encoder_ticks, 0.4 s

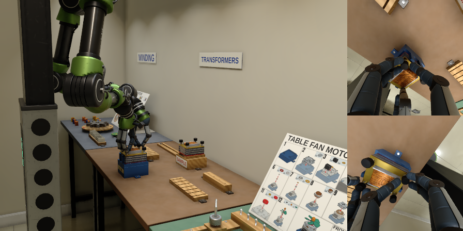R joints -56 -32 118 -15 -49 -152, 225 -32 949, -5 2 -100, -82 -58 2, 13, tips 0 -18 145, 12 11 147, -12 14 147. L joints -33 -23 112 18 -54 156, 306 33 948, -6 -2 -100, 61 -79 -2, 13, tips 0 18 146, 12 -12 146, -12 -13 147. Torso joints 833. Base. Camera -216 -1375 1340, 44 88 -17, 90 -44 2
1410,1687,3386,1883,1486,315,13,0,-18,145,12,11,147,-12,14,147,1670,1791,3322,2250,1433,3825,13,0,18,146,12,-12,146,-12,-13,147,833,0,0,2048

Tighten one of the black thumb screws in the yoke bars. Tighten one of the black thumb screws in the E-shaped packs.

1360,1694,3381,1749,1418,556,0,0,-9,142,12,5,144,-12,7,144,1702,1807,3311,2360,1362,3624,0,0,8,142,12,-6,144,-12,-6,144,833,0,0,2048
